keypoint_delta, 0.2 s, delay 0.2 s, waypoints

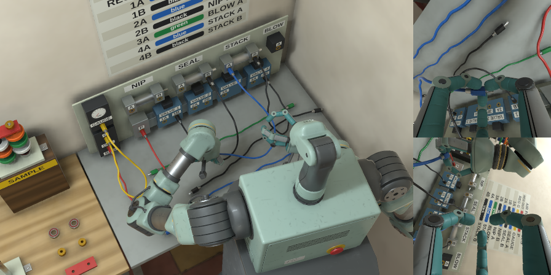R 163 1468 911, -89 0 45, 8 -98 16, 29, tips 0 -23 132, 20 11 133, -20 11 133. L -5 1624 893, 8 96 26, -90 18 -39, 12, tips 0 13 130, 12 -2 130, -14 -7 133. Base. Camera 1761, -1 86 51, 100 1 0

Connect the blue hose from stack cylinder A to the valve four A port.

R500501499501504500502495502i500500500m500500500 L526446547537487538519489514t500494497i490502493m514508491 B500500500
